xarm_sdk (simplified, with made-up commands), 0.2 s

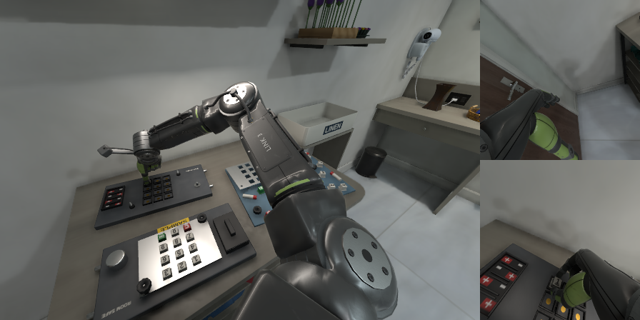R 648 -271 41, 11 18 -98, 85 -52 0, 11, tips 15 29 124, 15 64 125, 6 45 63, -10 43 56, -22 41 51. L 386 445 226, 0 0 -100, -100 0 0, 96, tips 15 12 123, 21 -106 124, 4 -106 125, -13 -107 122, -28 -104 102. Base. Head -54 35. Camera 73 -70 477, 48 -66 -58, -81 -58 0
right.set_servo_cartesian([647.9, -270.7, 41.3, -179.9, -11.8, 58.7])
right.set_gripper_position(95)
right.move_thumb(15.0, 28.6, 124.2)
right.move_index(15.5, 63.6, 125.4)
right.move_middle(6.5, 45.1, 62.6)
right.move_ring(-9.9, 42.9, 55.5)
right.move_little(-21.8, 41.4, 50.8)
left.set_servo_cartesian([385.7, 444.9, 225.8, 179.9, -0.1, -89.9])
left.set_gripper_position(850)
left.move_thumb(15.0, 12.0, 123.1)
left.move_index(21.1, -105.6, 124.2)
left.move_middle(4.0, -106.2, 125.3)
left.move_ring(-12.6, -106.9, 121.5)
left.move_little(-28.1, -104.4, 102.2)
base.move(0.0, 0.0, 0.0)
head.move(-54.3, 35.2)

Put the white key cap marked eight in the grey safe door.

right.set_servo_cartesian([647.8, -270.6, 42.9, -179.9, -11.9, 58.8])
right.set_gripper_position(103)
right.move_thumb(15.2, 28.3, 124.2)
right.move_index(15.5, 65.2, 125.4)
right.move_middle(6.5, 44.6, 67.1)
right.move_ring(-9.9, 41.5, 59.5)
right.move_little(-21.3, 39.9, 54.3)
left.set_servo_cartesian([385.6, 444.7, 225.9, 179.9, -0.1, -90.0])
base.move(0.0, -0.2, 0.0)
